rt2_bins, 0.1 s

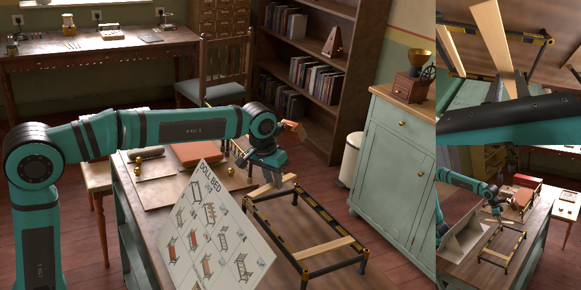R 729 -123 191, 30 -9 -95, -18 97 -15, 25. Base. Camera 13 -867 889, 49 72 -49, 83 -55 3

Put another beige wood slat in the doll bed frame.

0 133 111 122 127 127 116 255 128 128 128
